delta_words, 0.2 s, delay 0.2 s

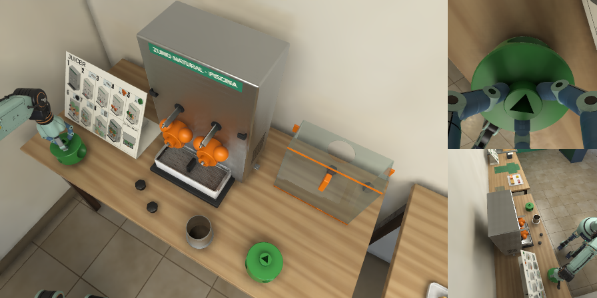R -612 1003 659, 0 100 0, 100 0 -1, 33, tips 0 -24 146, 22 13 146, -21 12 146. Base. Camera 1095, 2 84 54, 100 -2 0

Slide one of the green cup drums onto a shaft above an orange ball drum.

R right 13 up 68 near 6 tipaway 11 cw 5 tipleft 2 close 15t500526487i469481479m530482480 B500500500
